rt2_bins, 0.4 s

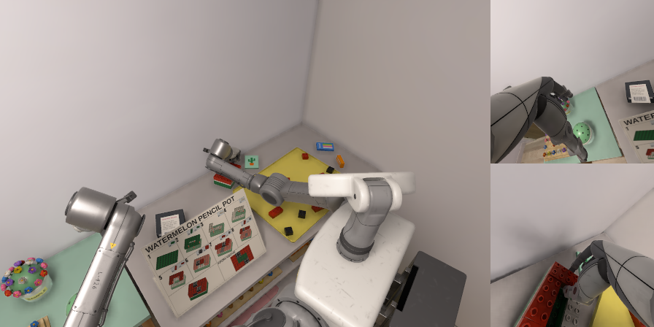R 779 -424 853, -2 -2 -100, 21 -98 2, 13, tips 15 31 133, 21 72 135, 7 48 68, -11 46 60. L 605 298 1239, 0 0 -100, -100 0 0, 104, tips 9 10 133, 25 -112 135, 6 -113 135, -11 -113 131. Base. Camera 17 417 1913, 46 -57 -68, -79 -62 -1

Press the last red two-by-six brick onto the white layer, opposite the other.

0 128 128 118 128 128 128 255 127 129 127 128 127 128 128 128 128 128 128 128 128 128 128 128 128 128 0 128 128 128 128 128 128 128 128 128 128 128 128 128 128 128
